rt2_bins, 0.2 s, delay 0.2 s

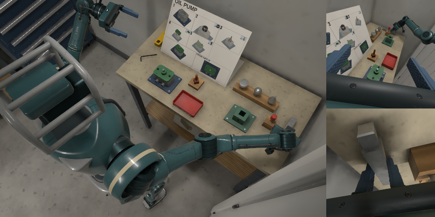R 637 -473 19, 51 5 -86, -12 99 -1, 25. L 446 280 330, 40 -88 -27, -90 -43 4, 110. Base. Camera 70 -419 1100, 23 36 -90, 72 -69 -9

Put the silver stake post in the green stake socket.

0 128 128 140 128 128 128 255 128 128 128 128 128 128 0 128 128 128
